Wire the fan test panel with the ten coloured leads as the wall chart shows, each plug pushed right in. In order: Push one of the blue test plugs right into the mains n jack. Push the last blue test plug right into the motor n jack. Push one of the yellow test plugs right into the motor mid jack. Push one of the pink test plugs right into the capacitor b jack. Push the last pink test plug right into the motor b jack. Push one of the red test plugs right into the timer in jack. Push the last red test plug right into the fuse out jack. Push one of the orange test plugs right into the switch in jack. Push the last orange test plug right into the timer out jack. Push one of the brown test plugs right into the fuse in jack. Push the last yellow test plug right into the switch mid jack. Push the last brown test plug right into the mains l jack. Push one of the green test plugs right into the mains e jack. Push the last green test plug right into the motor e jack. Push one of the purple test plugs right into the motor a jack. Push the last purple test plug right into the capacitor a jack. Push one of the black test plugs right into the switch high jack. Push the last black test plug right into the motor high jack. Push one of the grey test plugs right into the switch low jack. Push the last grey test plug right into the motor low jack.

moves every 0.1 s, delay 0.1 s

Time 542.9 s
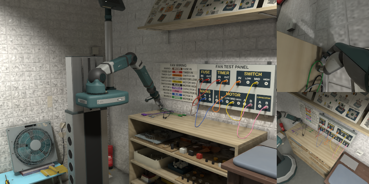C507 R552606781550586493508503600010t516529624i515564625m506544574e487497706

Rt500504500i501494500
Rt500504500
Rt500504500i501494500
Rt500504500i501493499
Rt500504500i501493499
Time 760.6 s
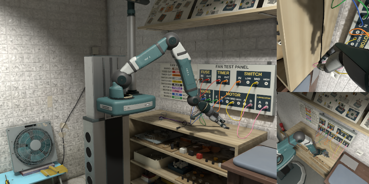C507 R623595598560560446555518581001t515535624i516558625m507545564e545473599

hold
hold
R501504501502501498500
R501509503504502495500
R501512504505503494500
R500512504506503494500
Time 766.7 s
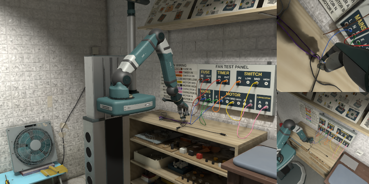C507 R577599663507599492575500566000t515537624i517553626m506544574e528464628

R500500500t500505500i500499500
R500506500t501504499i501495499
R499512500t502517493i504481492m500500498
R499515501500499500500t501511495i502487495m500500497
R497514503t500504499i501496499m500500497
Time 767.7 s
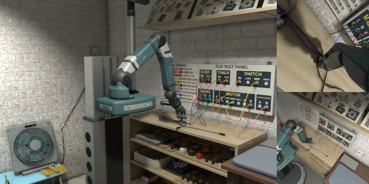C507 R573606666507599492573500569000t514539624i517550625m506544569e530469632

R486501510500496500500t506540478i507463475m500500498
R486500510500496500500t508541476i508463473m500500497
R486500509501497500500t510540477i508464474m500500497
R486500509501497500500t511527484i505480484m500500497
R487500509500496500500t510523487i503486489m500500498
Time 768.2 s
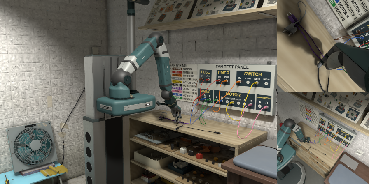C507 R566606671508599493567500574000t509556617i521529615m506545566e527469636

R487499510500496500500i502491493
R487499511500496500500i502490491m500499499
R488500511500496500500i503488490
R489500510500497500500t509519488m500499499
R493500506500498500500t508518489i502490492
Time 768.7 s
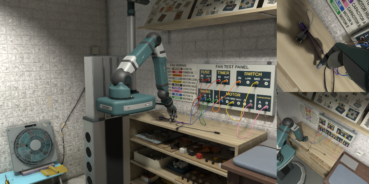C507 R559606676508599494562500579000t511560616i522525613m506548565e524469639

Ri503489490m501498500
Ri503488490
R499500500
Ri502490492m500498500
Ri502489491
Ri503488490
hold
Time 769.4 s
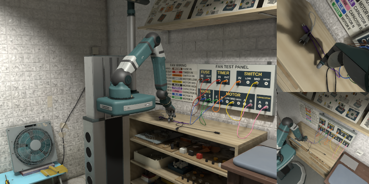C507 R558606678508599494560500580000t511562615i521527614m506550566e523468640

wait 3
R499490499
R500481497i503489490m500498500
R506478492498498497500t505506496i500500499
R512480488497496495500t500485505i496523510m500497503
R517485486496497495500t503468509i494539513m500495507
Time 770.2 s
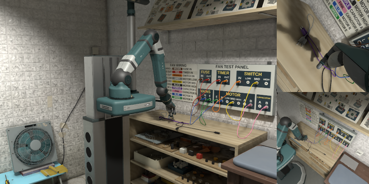C507 R559600676510599493559500580000t511562615i522525612m506550566e520463636

R520489485496499496500t502466508i495536512m500496506
R523494485498502497500t503473505i497530507
R524498484499504498500m500499502
R524501483499505500500t502494501
R524502483499506500500t502498501
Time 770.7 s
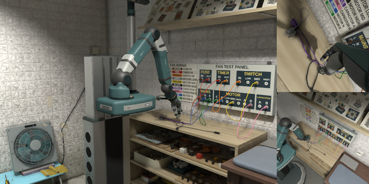C507 R570595668517598488560500580014t512527623i516567625m506545573e522461630

R523502485500506500500i499501500
R518501487500505500500t501500500
R510500492
R504500496
R501500499t501500500
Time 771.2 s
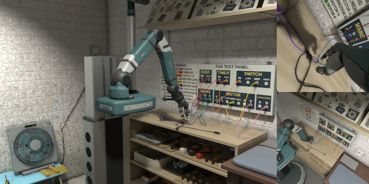C507 R579596662515598486567500575016t514525624i516569626m506544574e526462626

hold
Rt501504500i500495500
R502504501501502501500
R504508502502504502500t500504500i500495500
R505510503503505502500t500503500i500495500
R505510502503505502500t500503500
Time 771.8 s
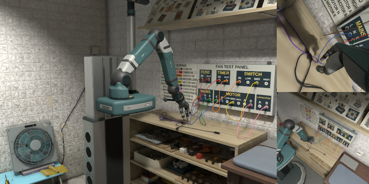C507 R580597662513598487569500573010t515529624i516564626m506544574e528464627

R504512502502504502500t500503500i500498500
R503514502502503502500t500501500i500497500
R502515501t500508498i501490497m501499498
R501514500t500502499i500497499m501500500
R500508500t500500501i500503501m500500501
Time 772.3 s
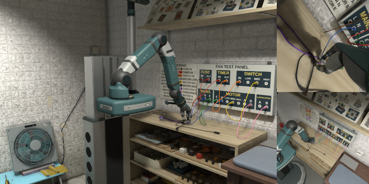C507 R582605663509599490573500568003t515533624i516558625m506544573e532470629

R499503499500500500500i499506501
Ri499506501
Ri499506501
Rt499497501
Rt500503501i500498501
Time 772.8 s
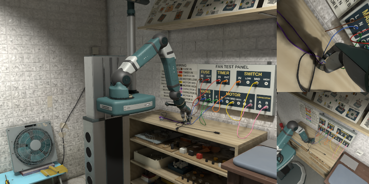C507 R582606663509599490573500568001t515535624i516560625m506544574e533471630

R500502500
Rt500505500i501496500
Rt500507499i501494499
Ri501494500
Rt500508499i500495500
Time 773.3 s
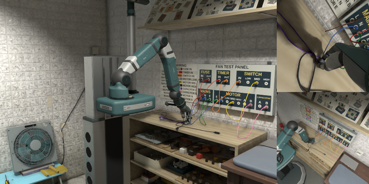C507 R582606663509599490573500568000t515538625i516555626m506544574e533471630

Rt500508499i500494499
Ri501493498
Rt501506499i501496499
Rt501509497i502491497m500500499
Rt501512496i502488496m500500497
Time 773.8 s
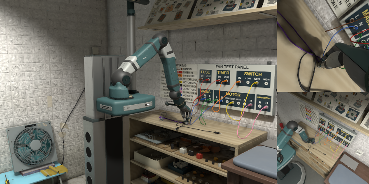C507 R582606663509599490573500568000t515540626i517554626m506544574e533471630

hold
Rm500500497
Rm500500497
Rm500500497
Rm500500497
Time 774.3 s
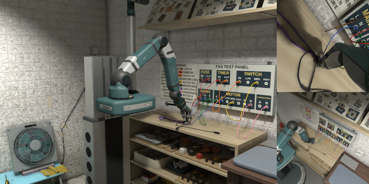C507 R582606663509599490573500568000t515540626i517552626m506544570e533471630

Rm500500497
R500502500m500500497
R499497501m500500497
R498492502m500500497
R498489502500499499500t500511496i501490496
R498488502t500508497i501493497m500501499
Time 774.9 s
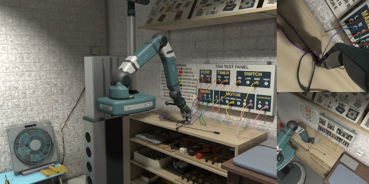C507 R582605664509599490573500568000t515540626i517552626m506544565e532469630

R498488503500499500500t500507498i501494498m500500501
R498490503i501493498m500500503
R498494501
R499498500m500500502
Rm500500502
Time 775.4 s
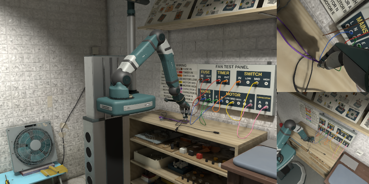C507 R581599665510599490572500569000t515540625i516553626m506544566e529466628

hold
hold
R496492505500499500500
R492483509500497500500
R489479512500496500500
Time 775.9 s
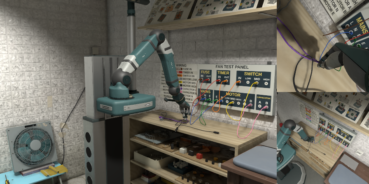C507 R581598666510599490572500570000t515540626i516552626m506544568e528465628

R489479512500496500500
R489479513500496500500
R489478513500496500500
R489478514500497500500
R490478514500497501500
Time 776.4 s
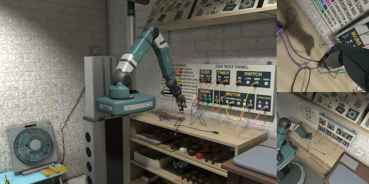C507 R575586672511599491566500575000t515540626i516552626m506544568e519457626

R491478514500496500500
R491478514500496500500
R490479514500496500500
R490478515500496500500
R490478515500497500500
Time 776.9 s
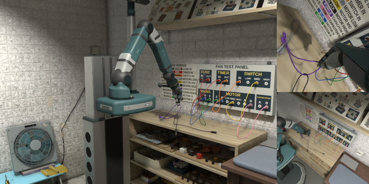C507 R570575679511599491561500579000t515540626i516552626m506544568e510451624

R490479516500497501500
R491480516500496500500
R490480517500496500500
R490481517500496500500
R490481518500496500500
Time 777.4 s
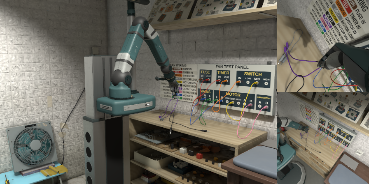C507 R565563688512599492555500583000t515540626i516552626m506544568e503448621

R490481518500496500500
R490481518500496500500
R491481518500496500500
R492480518501497500500
R494478516501497500500
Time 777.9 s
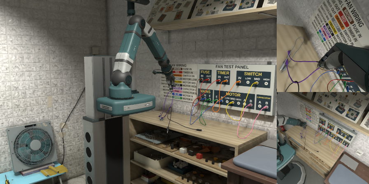C507 R560553697512599493549500587000t515540626i516552626m506544568e499446620

R495477514500497500500
R496478511
R498480508500499501500
R500488505
R500496502
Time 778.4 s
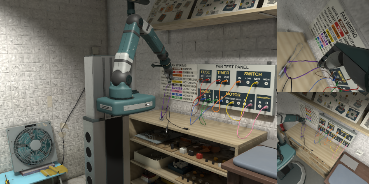C507 R558541704512599494545500589000t515540626i516552626m506544568e496445619

hold
hold
hold
hold
hold
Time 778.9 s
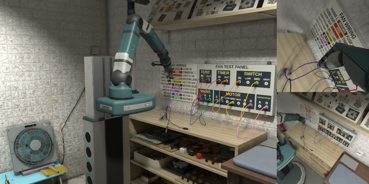C507 R558540705512599494545500589000t515540626i516552626m506544568e496445619

hold
hold
hold
hold
hold
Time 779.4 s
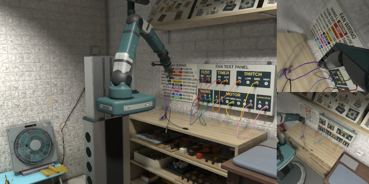C507 R558540705512599494545500589000t515540626i516552626m506544568e496445619

hold
hold
hold
hold
hold
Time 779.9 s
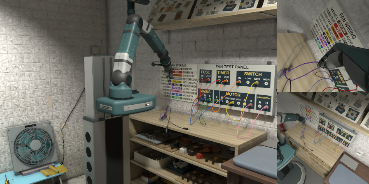C507 R558540705512599494545500589000t515540626i516552626m506544568e496445619

hold
hold
hold
hold
hold
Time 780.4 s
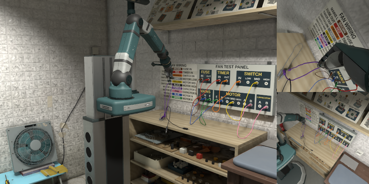C507 R558540705512599494545500589000t515540626i516552626m506544568e496445619

hold
hold
hold
hold
R505501505501500499500
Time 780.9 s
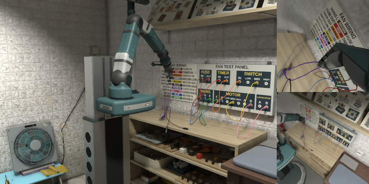C507 R558540705512599494545500589000t515540626i516552626m506544568e496445619

R510502510
R512503513502500499500
R511503513502500498500
R511503512502500498500
R512502512502501498500
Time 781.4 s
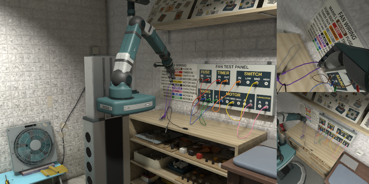C507 R564542710514599496545497589000t515540626i516552626m506544568e499447623

R512502512502501498500
R511503512502501499500
R512502512502501498500
R512503512502500498500
R512502512502500498500
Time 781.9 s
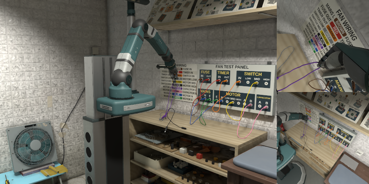C507 R570543717517599500546492588000t515540626i516552626m506544568e503451628

R512502512502500498500
R512502511502501498500
R511502511502501499500
R511502512502500498500
R511502511502500498500
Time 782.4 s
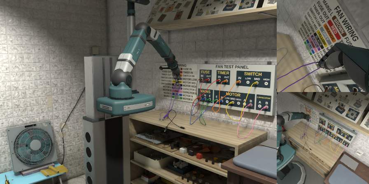C507 R577544724519598503546488588000t515540626i516552626m506544568e508455633

R507502506
R502500502
hold
hold
hold
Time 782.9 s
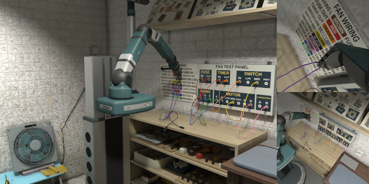C507 R579545726521598504546487588000t515540626i516552626m506544568e510457635

hold
hold
hold
hold
hold
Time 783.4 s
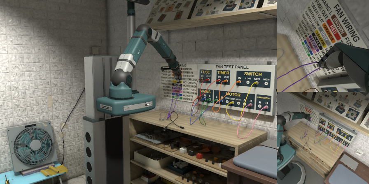C507 R579545726521598504546487588000t515540626i516552626m506544568e510457635

hold
R501493502
R501486503
R501483504
R501484504
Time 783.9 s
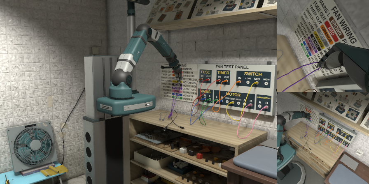C507 R580541727521598504546487588000t515540626i516552626m506544568e509456635

R501484504
R501484503
R500483502
R499483502
R499484502500500500500
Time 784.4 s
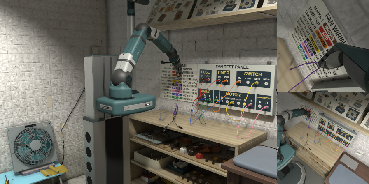C507 R580533729521598504546486588000t515540626i516552626m506544568e508455634

R499484501
R499484501
R499484501
R499490501
hold
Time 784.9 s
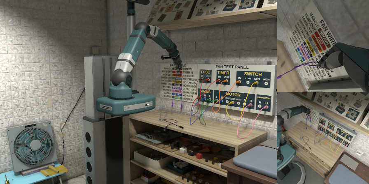C507 R580524730520598505546486588000t515540626i516552626m506544568e507454633

hold
hold
hold
hold
hold
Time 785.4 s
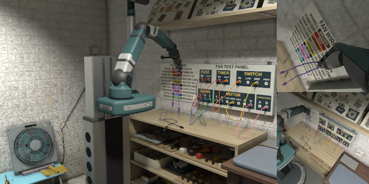C507 R580524730520598505546486588000t515540626i516552626m506544568e507454632

hold
R493497491499500500500
R486494483498499501500
R482492478498500501500
R481492476498500502500
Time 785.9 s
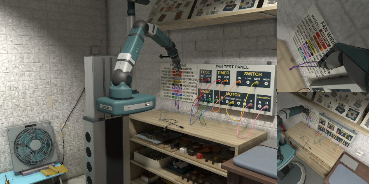C507 R576523725520598503545488588000t515540626i516552626m506544568e504452630

R482493476498500502500
R482493475497500502500
R484494474497501502500
R485496473498501502500
R487497471498501502500
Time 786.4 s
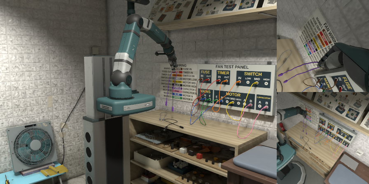C507 R566519711517599499546493588000t515540626i516552626m506544568e496445619

R488497471498502502500
R489498471498502502500
R489499471498502502500
R491498470498503502500
R495498469498503502500
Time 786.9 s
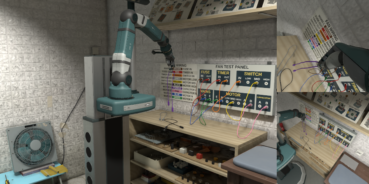C507 R560518695514599496550497587000t515540626i516552626m506544568e488441607

R500499468498504501500
R504500469498505501500
R509499469498506502500
R513499470499507501500
R515500471499507501500
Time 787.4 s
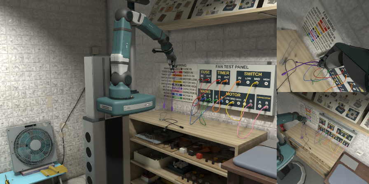C507 R561518679511599492558500582000t515540626i516552626m506544568e482439599

R515500471499508501500
R516500470499508501500
R517500470499508500500
R518500471499508500500
R519500472499508500500
